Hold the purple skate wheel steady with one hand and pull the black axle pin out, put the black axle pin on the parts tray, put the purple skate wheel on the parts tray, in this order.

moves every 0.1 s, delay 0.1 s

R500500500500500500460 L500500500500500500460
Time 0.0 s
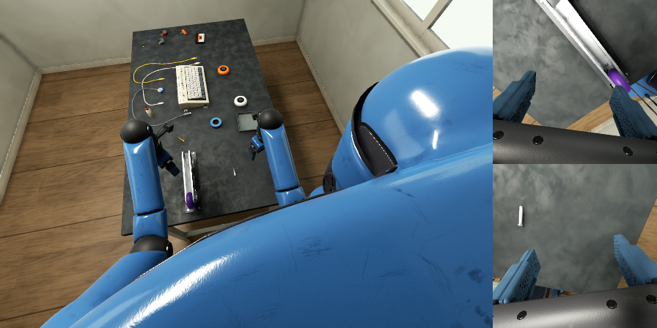C564 R515685356496599510581498558094e538648275 L425672333499600506576505436094e439639255

R496499497500495499460 L499503498501508498460
R489499491501488499460 L497507495501520496460
R483499487502483498500 L496510492502528495500
R480498485502480498466 L496511491504530494460
R479498484502478498500 L495511491505530494467
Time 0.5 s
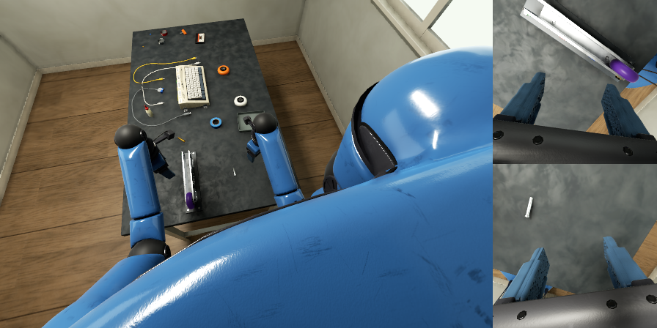C564 R509685352496599512568494573063e538648273 L423675331508599508553503415065e438640252

R479498484502477498500 L496510491505530495500
R479498485502478498500 L496510491506529495500
R480498485502478497500 L496511491507529495500
R479498485502478497500 L496511491508529495500
R478498484502478498500 L496510491509529495500
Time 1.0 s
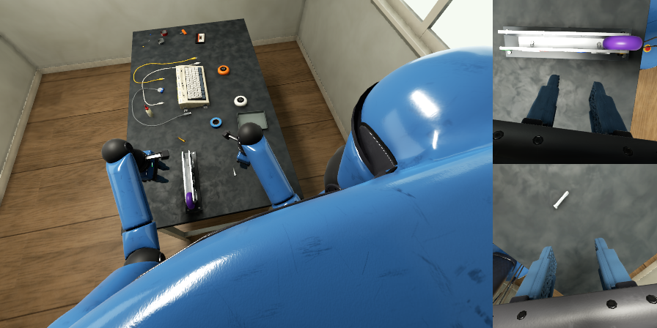C564 R498684343496599514531488594050e540648270 L421681326523597511500511401040e435642247

R479498484502478497500 L495509491510529496500
R479498485502478497500 L496509490510529496500
R479498485502478497500 L496510490511528496500
R479498485502478497500 L496510491512528496500
R479498485502478497500 L496509490513528496500
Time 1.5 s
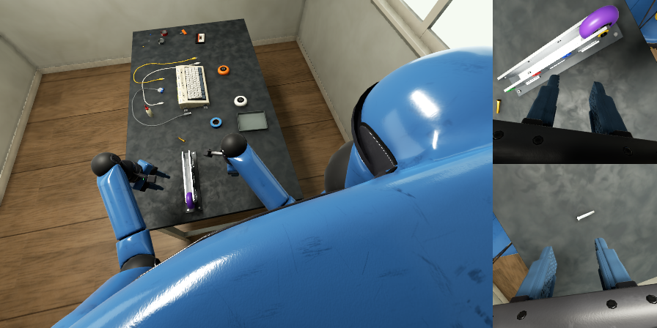C564 R486683335496599516489483598050e541648270 L419687321538592513451531419040e433643243

R479499485502478497500 L496509490514527496500
R479499485502478496500 L496510490515526496500
R479499485502478496500 L497509489515526496500
R479499484502478496500 L497509489516526496500
R479499484502478496500 L498509490517526497500
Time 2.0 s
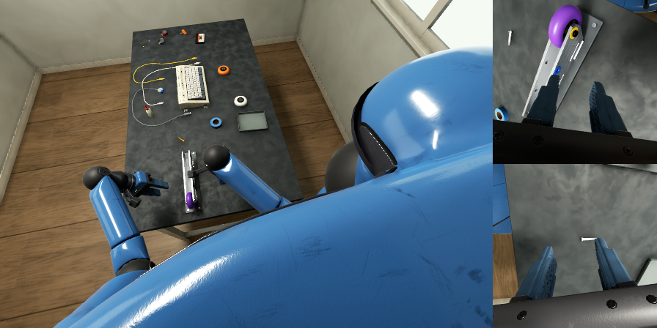C564 R474682326496598519448482584050e540648272 L417692315552584514423553464040e431644240

R478499485502478496500 L498509490518525497500
R478500485502478496500 L499510489519524497500
R479500485502478496500 L500510490519524497500
R479500486502479496500 L501510490520523497500
R479501486502479496500 L501510491521522497500
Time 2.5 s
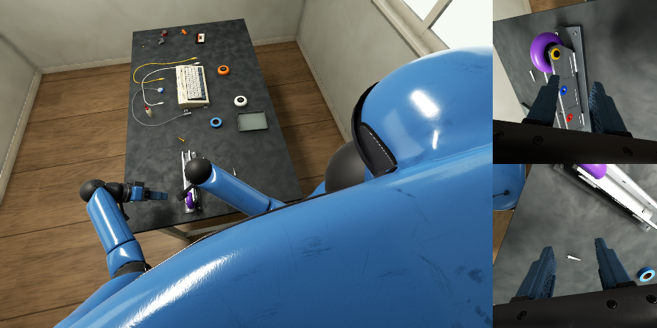C564 R463682318495598522417484554050e536648274 L416698310564575516423561522040e429644239

R478502485502478495500 L503511491521522497500
R478503486502478495500 L505510492522521497500
R479505486502478495500 L507510493523521497500
R479506487502479495500 L509510495523520497500
R479508488502479495500 L510509497524519497500
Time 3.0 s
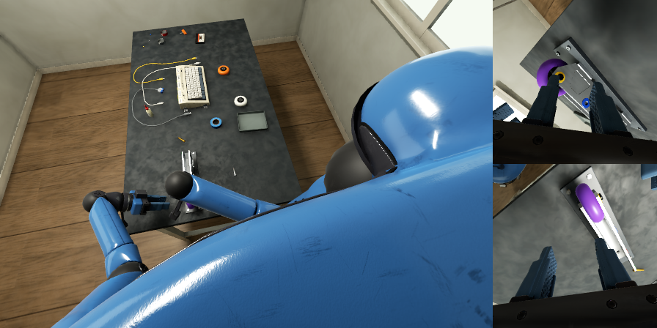C564 R451684310496597524401492515050e529648276 L419704305575564517446544572040e427643238

R480511490502479496500 L510509498525518498500
R483514493502480496500 L511508499525517498500
R488515497501485496500 L512508500523515498500
R493515500500492498500 L513508502519512498500
R497511501500497500500 L510505502513508499500
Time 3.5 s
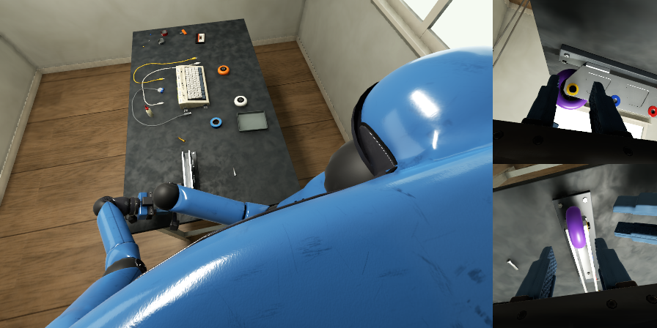C564 R442691306496597525402500481050e522647276 L425708305584552518475507596040e424642241

hold
hold
hold
R500500500 L501501500500500500477
R499505503 L504502501
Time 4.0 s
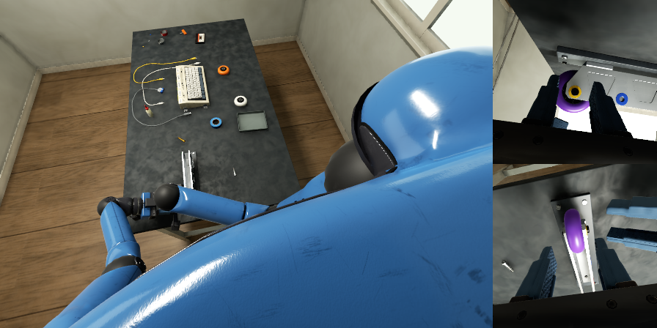C564 R441693307495597525402500480050e522647276 L427709305585550518480500598040e424642242

R498511505500500500490 L507502503
R498514506 L509503504
R498515506 L510503504499500500500
R499513504 L509501502
R500510503 L508500502
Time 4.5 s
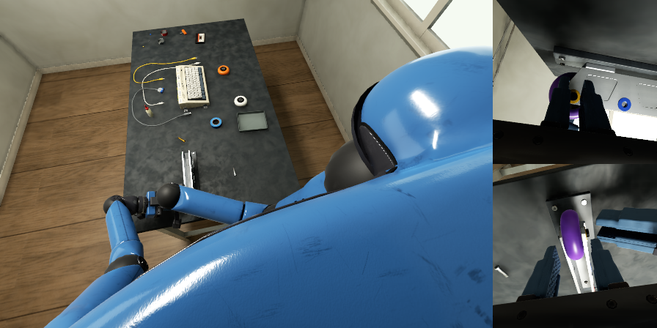C564 R440700309495597525402500480040e521647277 L431711307585550517480501598017e425642243

R500507502 L506500501
R500505501500500500460 L505500501
L504500501
L503500501
L502500500
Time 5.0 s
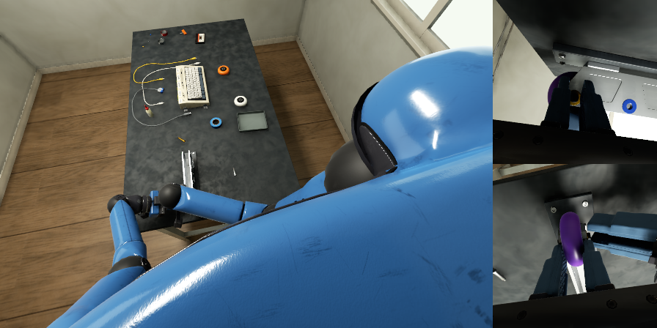C564 R440703310495597525402500480024e521647277 L434711307585550517480501598017e427642242

hold
L501500500500501500483
hold
hold
hold
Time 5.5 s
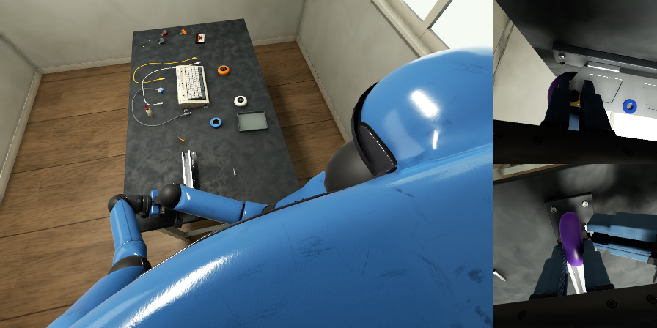C564 R440703310495597525402500480023e521647277 L434711308585550517480500598012e427642242

L502500499500500499500
hold
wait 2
L500500499
L499500498
L497500498
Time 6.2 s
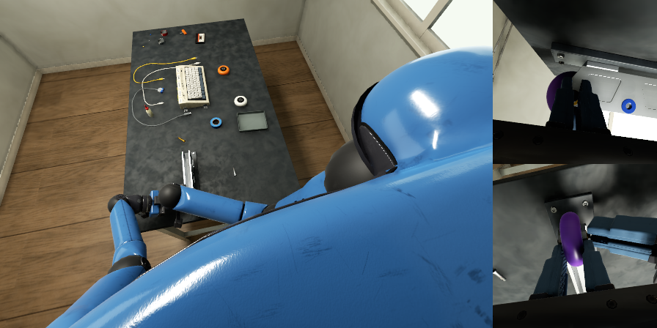C564 R440703310495597525402500480023e521647277 L434711308585550517480500598010e427642242

L496500498
L495500498
L493500497
L493500497
L493500497
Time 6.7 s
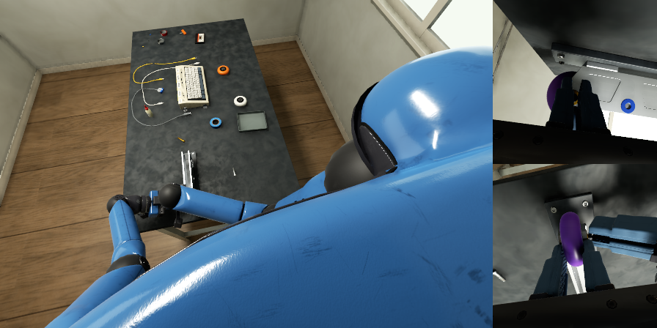C564 R440703310495597525402500480023e520647277 L433711307585549517480500598010e425642243

L493500497
L493500497
L492500497
L491500497
L490500497
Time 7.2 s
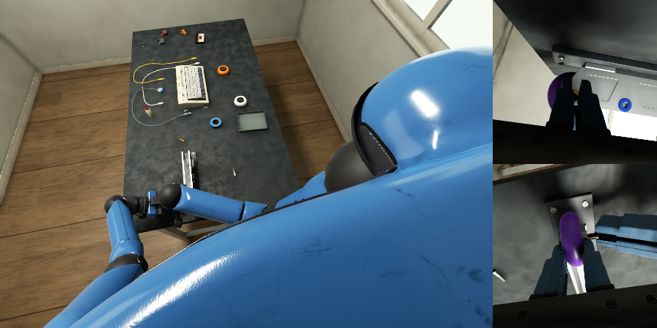C564 R440703310495597525402500480023e521647277 L431711307585549518480500598010e424641243

L488500496
L486500496
L485500496
L485499496
L486499497
